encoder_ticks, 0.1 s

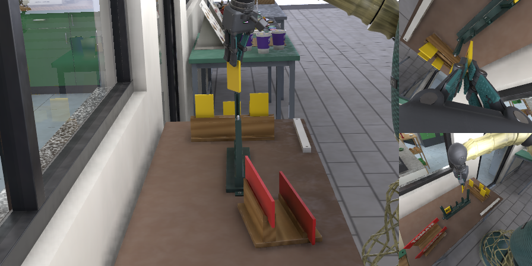R joints 118 11 81 94 105 99 -45, 684 117 305, 17 -26 -95, 83 56 -1, 5. Torso joints 578. Camera 708 1708 611, 5 -95 -31, -100 -4 -4
3395,2177,2970,3122,3245,3172,1540,5,578

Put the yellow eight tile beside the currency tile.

3411,2126,2938,3075,3287,3162,1639,0,577
